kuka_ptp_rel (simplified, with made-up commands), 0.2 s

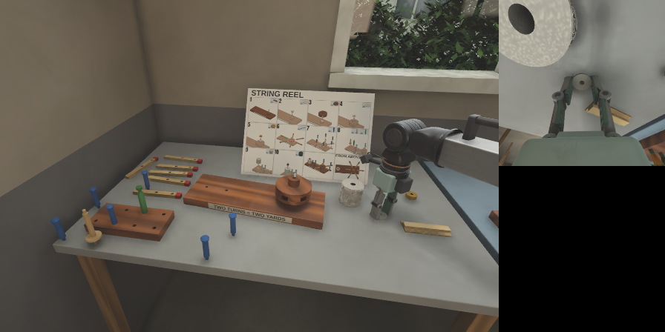R joints 57 85 112 185 0 -85 0, 462 -632 15, 0 0 -100, -84 -55 0, 32. Torso joints 558. Base. Camera 738 11 494, 13 -86 -49, -99 -15 0

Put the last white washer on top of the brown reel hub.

PTP_REL {A1 0.00, A2 -0.01, A3 0.0, A4 -0.1, A5 0.05, A6 0.00, A7 -0.01}
GRIP(22.2)
